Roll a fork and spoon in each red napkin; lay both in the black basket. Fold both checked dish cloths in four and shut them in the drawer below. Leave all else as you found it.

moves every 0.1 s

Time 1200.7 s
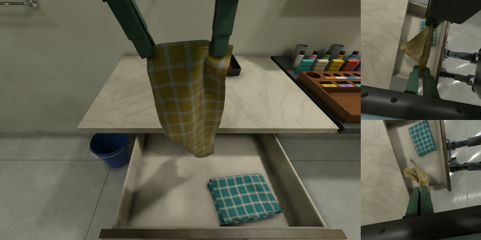C546 R519525311500600499500499400003e585501286 L494526312537593499500499400010e410506283 E500545

B472499499
B487500500
hold
hold
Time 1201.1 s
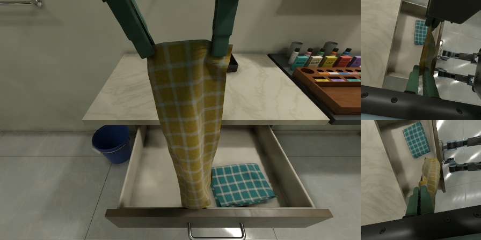C546 R519525311500600499500499400003e585501286 L494526312537593499500499400010e410506283 E500545

hold
hold
hold
hold
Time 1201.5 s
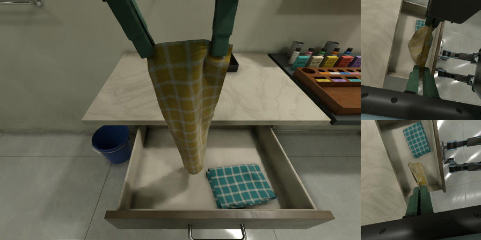C546 R519526311500600499500499400003e585501285 L494526312537593499500499400010e410506282 E500545

hold
hold
hold
hold
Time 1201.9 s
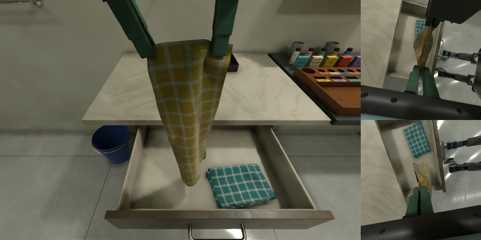C546 R519526311500600499500499400003e585501285 L494526312537593499500499400010e410506282 E500545

hold
hold
hold
hold
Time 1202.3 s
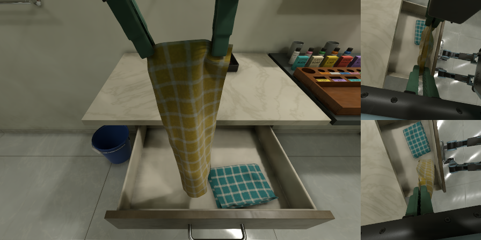C546 R519526311500600499500499400003e585501285 L494526312537593499500499400010e410506282 E500545

hold
hold
hold
hold
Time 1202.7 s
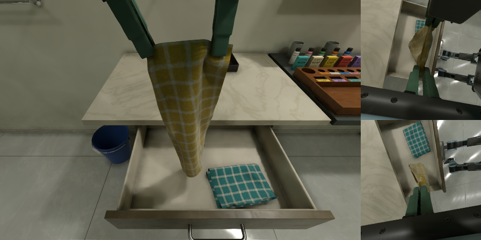C546 R519526311500600499500499400003e586501285 L494526312537593499500499400010e410506282 E500545

hold
hold
hold
hold
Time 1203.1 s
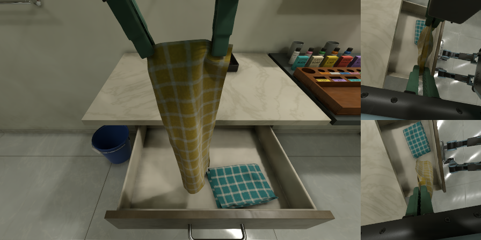C546 R519526311500600499500499400003e586501285 L494526312537593499500499400010e410506282 E500545

hold
hold
hold
hold
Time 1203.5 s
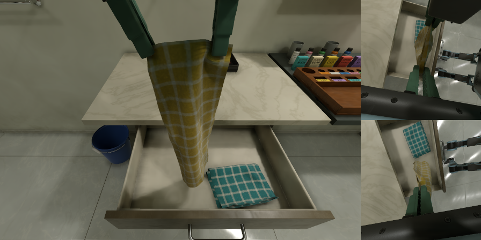C546 R519526311500600499500499400003e586501285 L494526312537593499500499400010e410506282 E500545

hold
hold
hold
hold
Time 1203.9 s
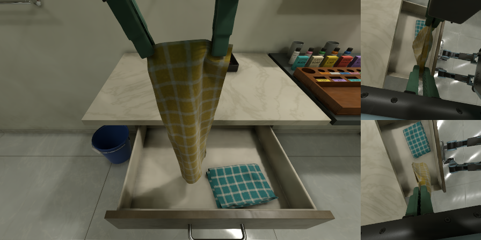C546 R519526311500600499500499400003e586501285 L494526312537593499500499400010e410506282 E500545

hold
hold
hold
hold
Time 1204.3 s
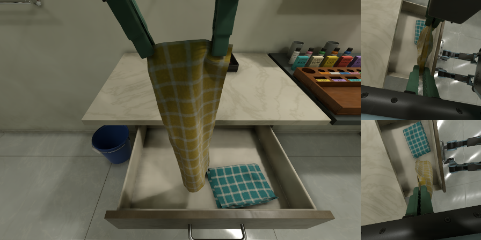C546 R519526311500600499500499400003e586501285 L494526312537593499500499400010e410506282 E500545

hold
hold
hold
hold
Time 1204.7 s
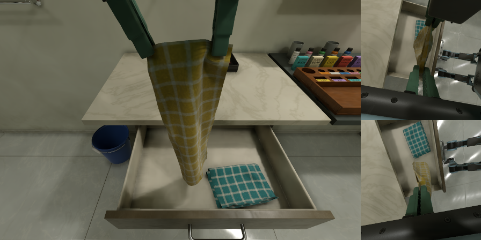C546 R519526311500600499500499400003e586501285 L494526312537593499500499400010e410506282 E500545

hold
hold
hold
hold
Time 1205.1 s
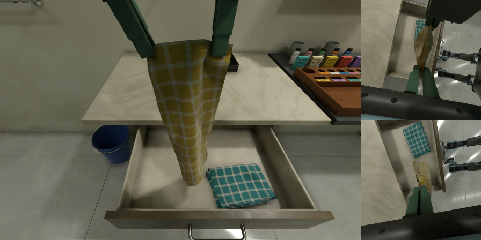C546 R519526311500600499500499400003e586501285 L494526312537593499500499400010e410506282 E500545

hold
hold
hold
hold
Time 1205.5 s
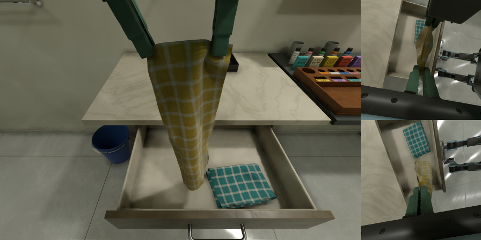C546 R519526311500600499500499400003e586501285 L494526312537593499500499400010e410506282 E500545

hold
hold
hold
hold
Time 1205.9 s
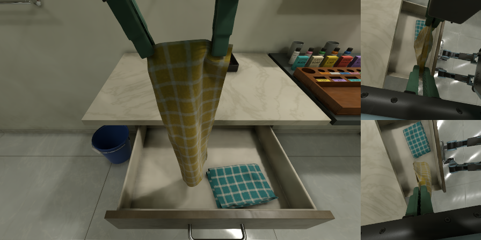C546 R519526311500600499500499400003e586501285 L494526312537593499500499400010e410506282 E500545

hold
hold
R499502495500505500500 L500502499500505500500
R498503491500510500500 L500503499500510500500
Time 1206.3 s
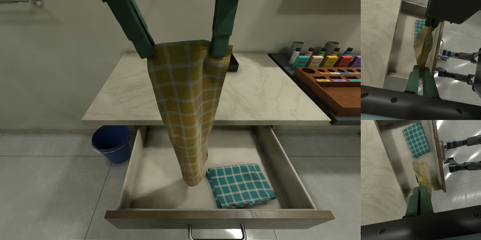C546 R519526310500600499497499400003e586501285 L494526312537593498497499400010e410506282 E500545

R498504489500511500500 L500504499500511500500
R498504489500511500500 L500504499500511500500
R498504489501511500500 L501505499500512500500
R497504489501512500500 L501504499501512500500
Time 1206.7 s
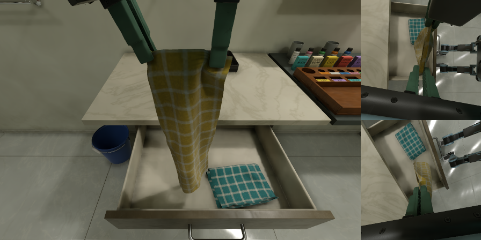C546 R518528306500600500480500402003e587500284 L495528312536593491480499402010e412509285 E500545

R497504489500512500500 L500504499501511500500
R498504489500511500500 L499504499500511500500
R498503490500511500500e504494495 L500504499500511500500
R498503490500511501500 L501504499500511500500
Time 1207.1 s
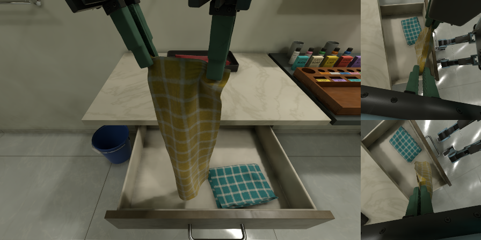C546 R517530301500600500463500407003e589498283 L495530311535593486463500407010e414511286 E500545

R498504490500510500500 L501504498500510500500
R497505491500510500500 L502504498500510500500
R497504492500510500500 L502504499500510500500
R497503492500510500500 L503505499500510500500
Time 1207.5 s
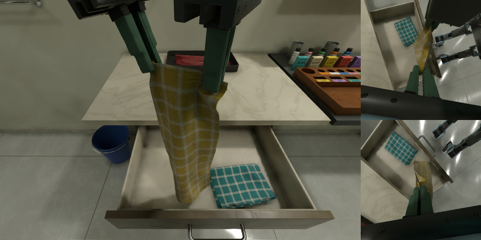C546 R516532297500600500449500414003e589497282 L495532310532593481449500414010e416513288 E500545

R497504492500509500500 L503504498500509500500
R498504492500509500500e500502501 L503504498500509500500
R498504492500509501500e500507505 L502504498500509500500
R497504493500510501500e499510507 L502504498500509500500
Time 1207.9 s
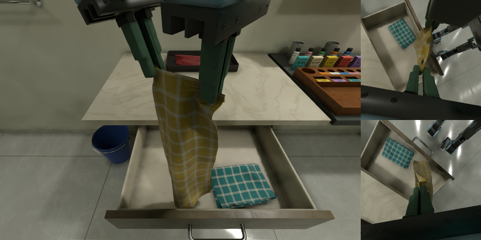C546 R515533293500600500438500422003e589497282 L496534310529593476438500422010e419515290 E500545

R497504493500510500500e497510507 L503504498500510500500e506500502
R498504492500509500500e497511508 L503504498500510500500
R498504492500509500500e497509507 L502503498500509500500
R497504492500509500500e498505504 L502504499500508500500
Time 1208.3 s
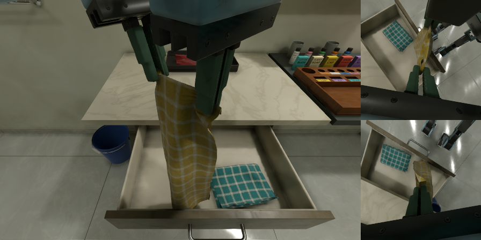C546 R514535290500600500427500432003e588501285 L498535309525593473427500432010e421515291 E500545

R498503495e498501501 L502503500500506500500
hold
hold
hold
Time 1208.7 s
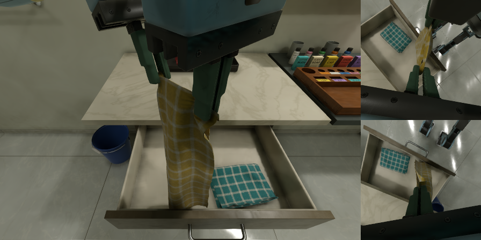C546 R513535289500600500424500435003e588502285 L498536309524593471423500436010e423516291 E500545

R500500500500501500500
hold
hold
hold
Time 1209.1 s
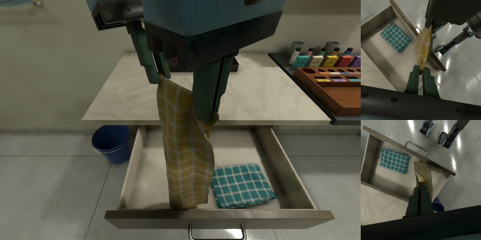C546 R513535289500600500423500436003e588502285 L498536309524593471423500436010e423516291 E500545

hold
hold
hold
hold
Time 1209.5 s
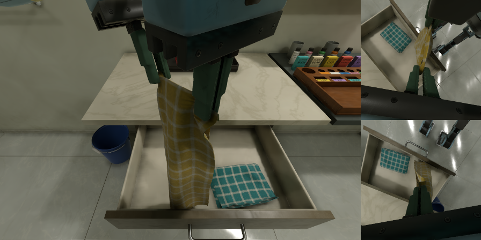C546 R513535289500600500423500436003e588502285 L498536309524593471423500436010e423516291 E500545

hold
hold
hold
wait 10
R500503501 L500504501
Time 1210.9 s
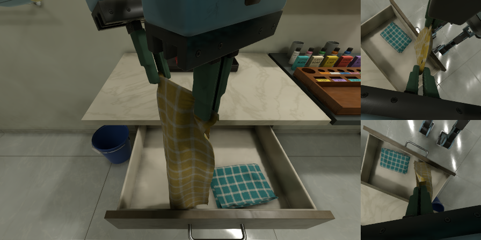C546 R513535289500600500423500436003e588502285 L498536309524593471423500436010e423516291 E500545

R500507502 L500507502
R500508503 L500509502
R500508503 L500509502
R500508502 L500508502
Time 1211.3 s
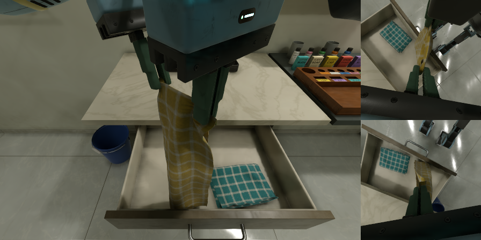C546 R513539290500600500423500436003e588503286 L498539309524593471423500436010e422518292 E500545

R500508503 L500508503
R500506507500499500500 L500506507500499500500
R500504512 L499504512
R501503515500499500500 L499503514500499500500
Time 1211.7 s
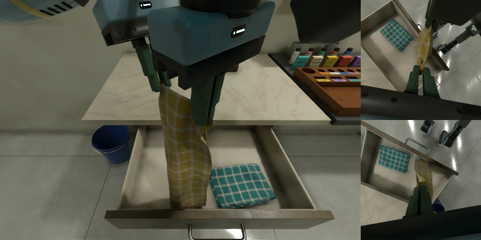C546 R513541293500600500424500435003e588506287 L498542313524593471424500435010e423519293 E500545

R501503515 L500503514
R501503514500499500500 L500503514500499500500
R500503514 L500503514500499500500
R500503514500499500500 L500503514500498500500
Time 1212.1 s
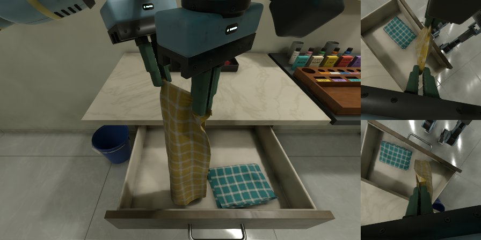C546 R513543299500600500425500434003e588508289 L498543319524593471425499434010e425520294 E500545

R500504515500499500500e498501501 L500503514
R500505515500498500500 L499504513501498500500
R501505514500497500500 L499506512501497500500
R501506513500496500500 L499506512500496500500
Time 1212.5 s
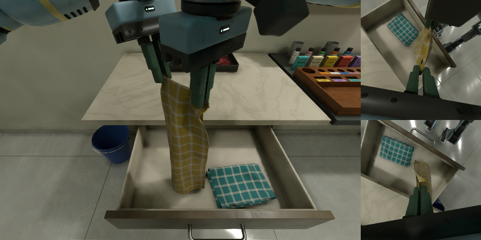C546 R514545305500600499427500432003e587509290 L497545324525593473427500431010e427521294 E500545

R501506514501496500500 L499506513500496500500
R501506514501497500500 L499506512500497500500
R501506514500497500500 L499506512500497500500
R501505514500497500500 L499506512500496500500
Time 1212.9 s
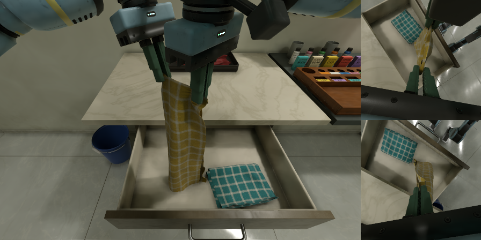C546 R514547312500600500431500428003e586512291 L497548330527593474431499428010e429522295 E500545

R502506514500496500500 L499506512500496500500
R502508514500495500500 L499507510501495500500
R502509514500494500500 L499509510501494500500
R501509513500493500500 L498510509500494500500
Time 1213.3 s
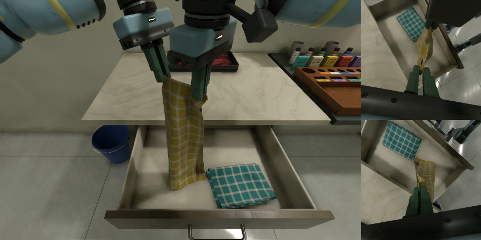C546 R515551318500600500436500423003e586515292 L496551334529593477437500423010e429524295 E500545

R501510513500493500500 L498510509500493500500
R502510514500493500500 L498509509500493499500
R502509514500493500500 L498509509500493499500
R502510514500493500500e500504501 L498510510500493500500
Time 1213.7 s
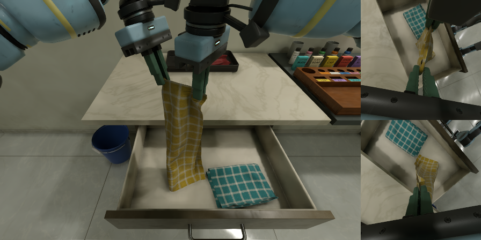C546 R516555324500600500445500416003e585519294 L495555338532593479445500417010e428526296 E500545

R502509512501494500500 L498509509500494500500
R501505507 L499505505500496500500
R500502502500499500500
L500500500
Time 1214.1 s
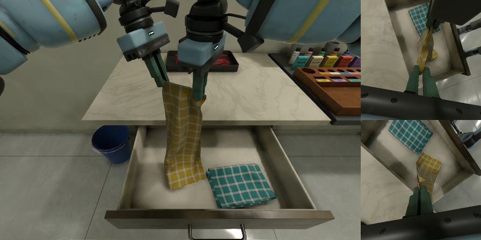C546 R516558327500600500450500413003e584520294 L495558341533593481450500413010e427527296 E500545

hold
hold
hold
hold
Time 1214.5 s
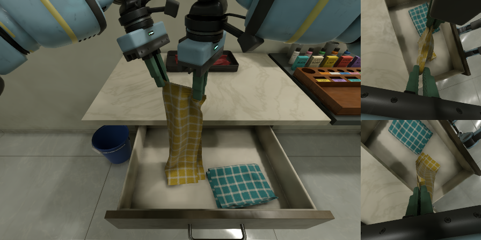C546 R516558327500600500450500413003e584520294 L495558341533593481450500413010e427527296 E500545

hold
hold
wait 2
R501505506500496500500 L499506502500496500500
R501511511500492500500 L498511504500492500500
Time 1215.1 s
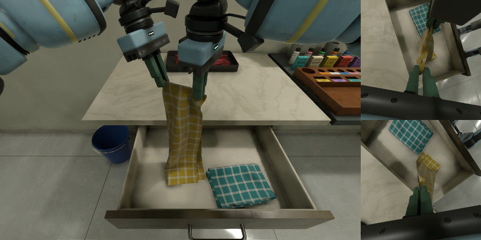C546 R516558328500600500452500412003e584520295 L495559341533593482452500412010e427528296 E500545

R500514512500491500500 L497514505500491500500
R500514512500491500500 L497513505500491500500e491501498
R501513512500491500500 L497513505500491500500e491502498
R501513511500490500500 L497513505500491500500
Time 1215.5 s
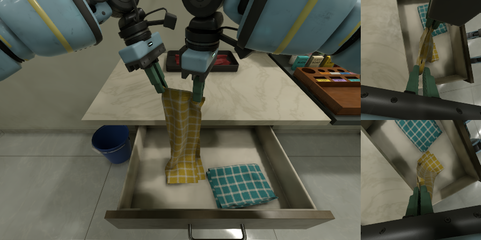C546 R517564333500600500464500407003e583524296 L494565343535593487465500406010e423529295 E500545

R500514512500490500500 L497514504500491500500
R500515512500491500500 L498515504500491500500
R500515511500491500500 L498515504500491500500
R500515511500491500500 L498515504500491500500
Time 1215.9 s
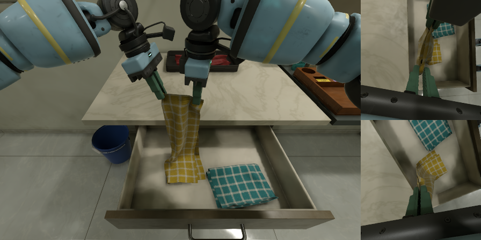C546 R517571339500600500478500402003e581528297 L493571345537593491478500402010e420533295 E500545

R500515511500491500500 L498515504500491500500
R500515511501491500500 L498515504500491500500
R500515509501493500500 L499514503500493500500
R500515507500495500500 L500514502500494500500
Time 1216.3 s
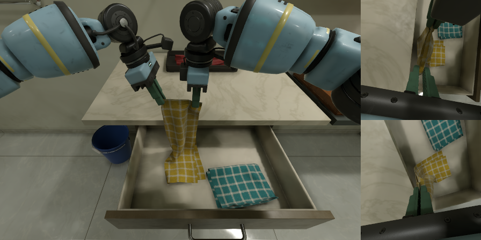C546 R517577343500600500491500400003e579532298 L492578347537593496490500400010e417536295 E500545

R501514507500495500500 L500514503500495500500
R501514507500495501500e499505501 L500514503500496500500
R500514507500496501500 L500514503500496500500
R500512506500496500500 L500513502500495500500
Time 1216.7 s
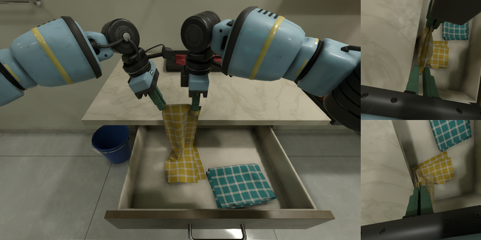C546 R517583346500600500498500400003e578535299 L492584348537593499498499400009e416538295 E500545

R500507503 L499508501
hold
R500500500 L500500500
hold
hold
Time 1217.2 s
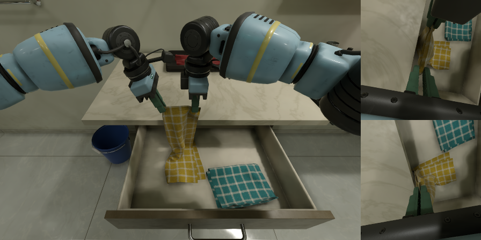C546 R517585347500600500500500400003e577536299 L492586348538593500500500400009e416539295 E500545

R499492494500503500500 L500491496500503500500
R499483487500506500500 L500482492500506500500
R500478484500506500500 L500478491501507500500
R500479485500506500500 L500479491500507500500
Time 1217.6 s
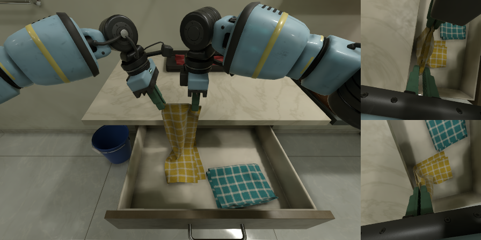C546 R517579343500600500494500400003e580533298 L492580346537593498493500400010e415537294 E500545

R499480486500507500500 L499479491500507500500
R499479485500507500500 L499481491500507500500
R499479485499507500500e503485497 L500480491500507500500
R499479485499507500500 L500479490500507500500
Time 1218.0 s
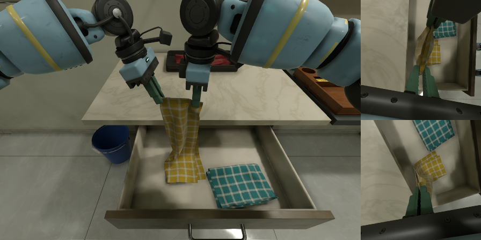C546 R516571336500600500483500401003e582528297 L492571342537593494483500401010e415533294 E500545

R498479483500508500500 L501479490500508500500
R498479481500510500500 L501479489499510500500
R498478480500510500500 L501478488500511500500
R498479480500510500500 L501479488500510500500
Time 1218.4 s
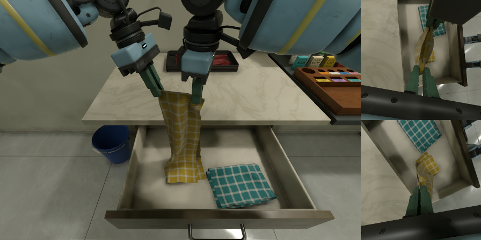C546 R515561328500600500470500405003e584523295 L492562337536593488469500405010e416529293 E500545

R497479480500510500500 L501479488500510501500e504487498
R498479481499511500500 L502479488500510501500
R498479481499511500500 L502479489500510500500
R498478480500510500500e501484494 L501479489499511500500
